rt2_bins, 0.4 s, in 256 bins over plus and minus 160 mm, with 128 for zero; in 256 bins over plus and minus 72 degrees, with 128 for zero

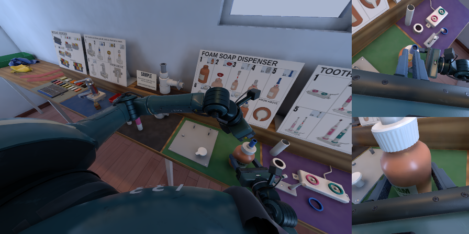R 459 -111 56, 85 46 -27, 48 -88 1, 75. L 448 -74 221, 38 -61 -70, -84 -54 1, 10. Base. Camera 102 37 548, 64 32 -69, 45 -89 0

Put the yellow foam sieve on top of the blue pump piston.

0 128 128 128 128 128 128 103 133 104 129 127 128 127 255 128 128 128
